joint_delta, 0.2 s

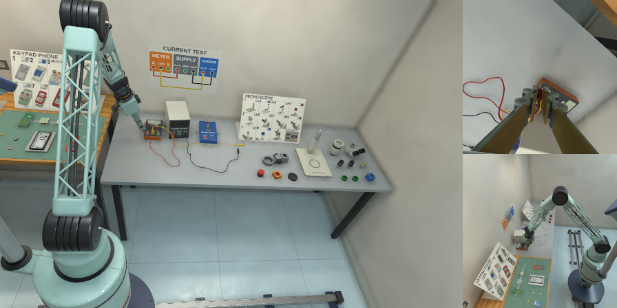R joints -11 39 110 -41 24 100, 821 63 843, 25 -23 -94, 78 62 6, 11. Torso joints 37. Base. Camera -419 -396 1940, 73 -5 -69, 10 -98 17

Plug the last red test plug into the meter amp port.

R475512512293518661489 B500500500
